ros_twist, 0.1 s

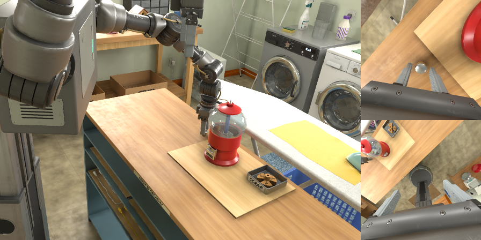R 379 -77 579, 0 0 -100, 0 -100 0, 110. L 559 444 32, 0 0 -100, -43 -90 0, 44. Base. Camera 283 -896 828, 11 87 -49, 99 -7 8

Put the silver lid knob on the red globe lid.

right_twist: {linear: {x: 0.000, y: 0.000, z: 0.000}, angular: {x: 0.00, y: 0.00, z: 0.00}}
right_gripper: {position: 0.110}
left_twist: {linear: {x: -0.007, y: 0.000, z: -0.014}, angular: {x: 0.00, y: 0.00, z: 0.00}}
left_gripper: {position: 0.044}
cmd_vel: {linear: {x: 0.000, y: 0.000}, angular: {z: 0.00}}
